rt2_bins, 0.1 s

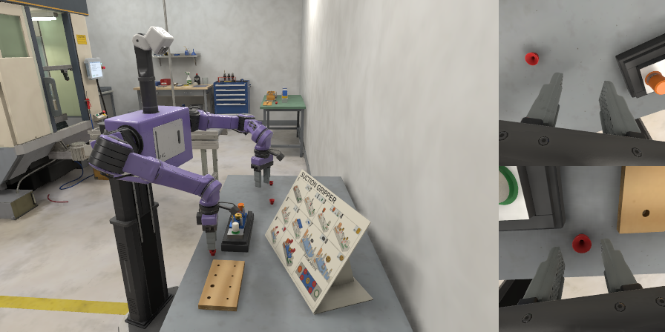R 411 -201 54, 0 0 -100, 41 -91 0, 46. L 471 163 148, 0 -1 -100, -35 -94 1, 46. Base. Camera 913 -1056 689, -36 87 -34, 93 37 -2

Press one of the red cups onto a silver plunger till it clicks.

0 128 128 128 128 128 128 131 130 140 127 129 128 142 130 128 128 128
